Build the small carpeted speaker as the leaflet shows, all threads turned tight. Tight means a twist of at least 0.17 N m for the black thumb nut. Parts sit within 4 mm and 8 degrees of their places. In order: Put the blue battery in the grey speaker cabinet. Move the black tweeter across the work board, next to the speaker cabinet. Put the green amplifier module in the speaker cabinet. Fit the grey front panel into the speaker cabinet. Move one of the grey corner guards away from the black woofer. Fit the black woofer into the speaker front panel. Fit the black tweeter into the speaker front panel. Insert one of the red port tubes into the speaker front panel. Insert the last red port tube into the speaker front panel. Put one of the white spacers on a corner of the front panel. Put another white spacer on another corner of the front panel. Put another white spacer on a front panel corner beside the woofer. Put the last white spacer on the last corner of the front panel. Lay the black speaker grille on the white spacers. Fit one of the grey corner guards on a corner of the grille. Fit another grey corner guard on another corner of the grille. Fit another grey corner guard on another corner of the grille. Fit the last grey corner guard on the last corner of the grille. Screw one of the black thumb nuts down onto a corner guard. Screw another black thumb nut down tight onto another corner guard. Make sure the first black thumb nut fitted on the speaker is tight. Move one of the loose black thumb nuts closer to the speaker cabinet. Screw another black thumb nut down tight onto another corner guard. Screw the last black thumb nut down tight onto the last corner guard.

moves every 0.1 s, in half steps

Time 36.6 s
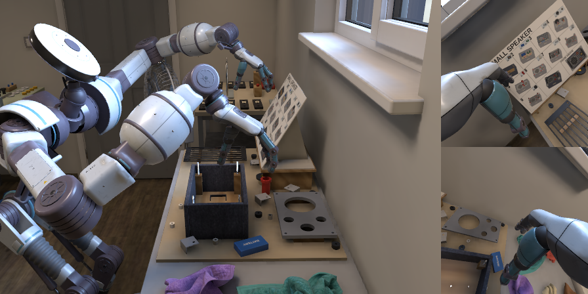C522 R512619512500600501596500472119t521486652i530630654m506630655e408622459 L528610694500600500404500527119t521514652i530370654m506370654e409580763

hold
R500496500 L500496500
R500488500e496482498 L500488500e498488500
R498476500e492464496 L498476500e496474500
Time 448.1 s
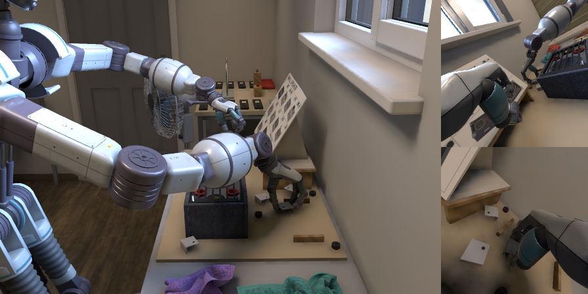C522 R548677557500600500597500524038t521527653i534585655m509586654e448606463 L508642634531588464441547566014t524466633i526417635m509445592e379576710

R500472500t502520496i499491498m500493497
R497444503502502499500t502520496i499490498m500492498
R479424517502506499500
R459420533504508499500e507474487
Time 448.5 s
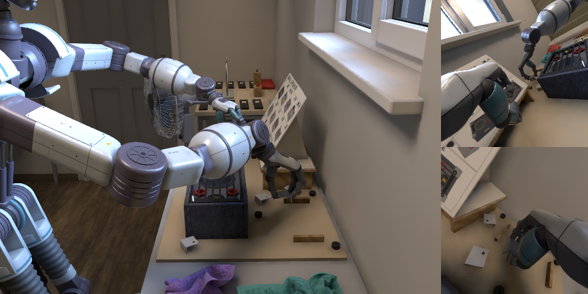C522 R545665559501600501598499521037t521528653i534585655m509586655e449603461 L509642633531588464441547566014t524466633i526417635m509445592e379576710

R443420546507512498500m499491497e506478491
R436426552507514498500e504486499
R427436560507516498500e505494512
R424440564507516498500e508498518
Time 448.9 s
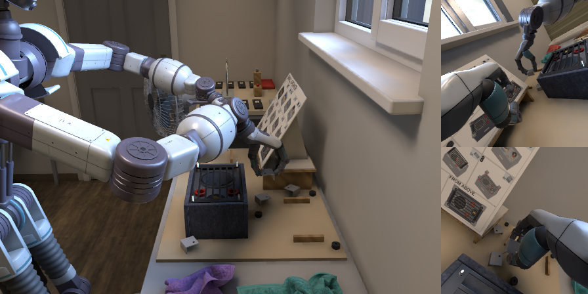C522 R531650571504600507599495511037t521528653i534585655m509586654e450600460 L508642633531588464441547566014t524466633i526417635m509445592e379576710

R422444565509516498500e508500527
R422450565507514498500e508502533
R424462566506512500500e507504539
R432482559504510499500e506510541
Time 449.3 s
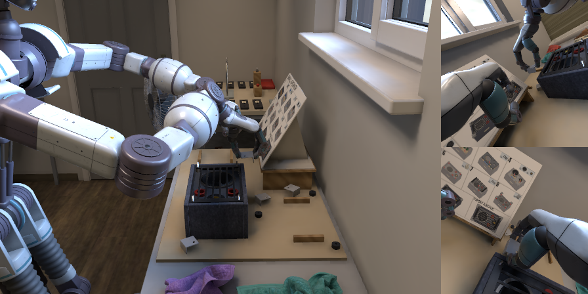C522 R515640584507599512600493500037t521528653i534585655m509586654e451601466 L508642633531588464441547566014t524466633i526417635m509445592e379576710

R455508540
R476526521500502500500
R492524506
R498510501
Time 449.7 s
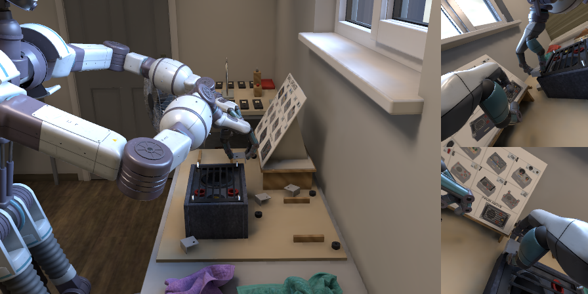C522 R511644588507599512600493499037t521528653i534585655m509586654e451604470 L509642634531588464441547566014t524466633i526417635m509445592e379576710

hold
hold
hold
hold
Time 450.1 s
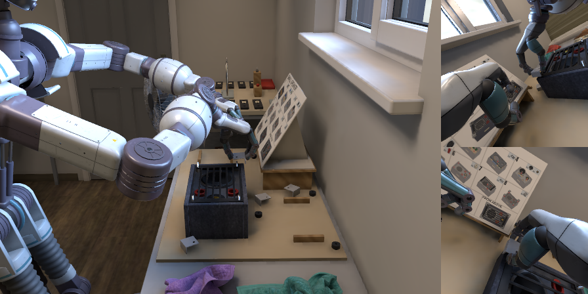C522 R510644588507599512600493499037t521528653i534585655m509586654e451604470 L508642634531588464441547566014t524466633i526417635m509445592e378576710

R497510503503504503500
R495518503505504503500
R497516503505502503500
R502506500
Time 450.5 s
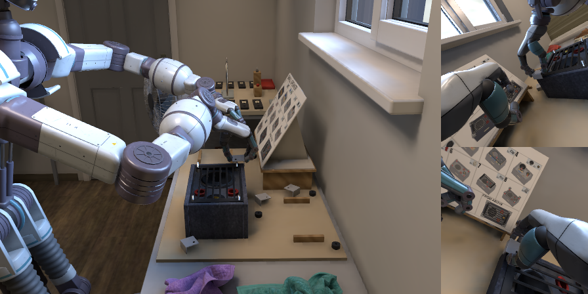C522 R510647589505599515600495497037t521528653i534585655m509586654e450607470 L508642633531588464441547566014t524466633i526417635m509445592e379576710

R502504499
R502506499
R502506499
R503508497
